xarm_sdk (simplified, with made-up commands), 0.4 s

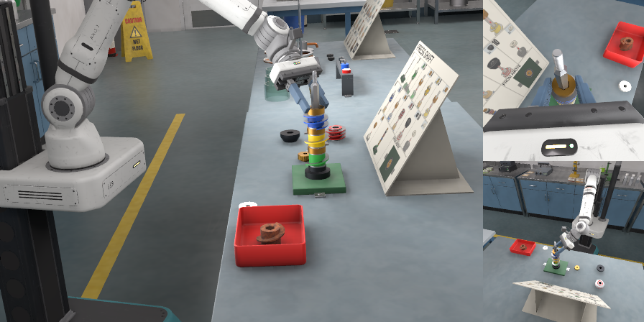R 698 1 968, 55 -53 -64, -69 -72 0, 41. Camera 1006 -1502 1383, -29 90 -33, 96 29 -7
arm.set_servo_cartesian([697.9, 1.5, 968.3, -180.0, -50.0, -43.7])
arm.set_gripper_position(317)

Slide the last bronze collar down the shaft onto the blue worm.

arm.set_servo_cartesian([698.2, 1.5, 967.1, -180.5, -49.7, -43.3])
arm.set_gripper_position(572)
